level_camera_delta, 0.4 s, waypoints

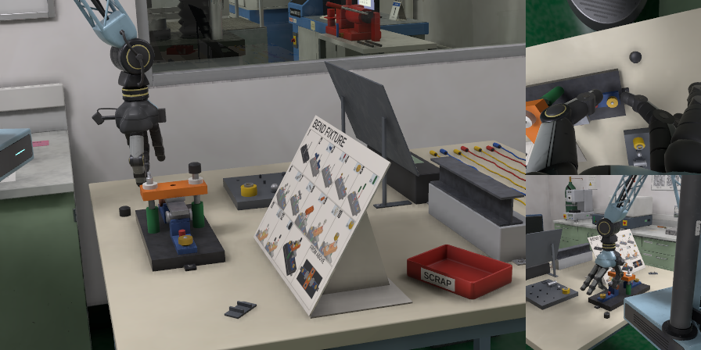R -304 524 1892, 0 100 0, 0 0 100, 30, tips 0 -30 175, 30 122 159, 0 22 177, -30 120 161. Base. Camera 642, -1 27 96, 100 4 0

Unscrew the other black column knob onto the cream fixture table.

R598425412500543501507t500499500i500503498m500507502r500504496 B500500500
